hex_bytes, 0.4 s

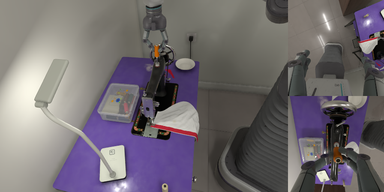R 10 431 693, 0 100 0, 99 0 -13, 12, tips 0 -13 146, 12 14 147, -12 17 147. L 388 235 217, 0 100 0, -79 0 61, 126, tips 0 75 145, 12 -74 147, -12 -74 147. Camera 727, -7 72 69, 100 10 0

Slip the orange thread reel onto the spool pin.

7FD7FC8747D67F6800FFF800800800800800800800800800800800800800800800000800800800800800800800800800
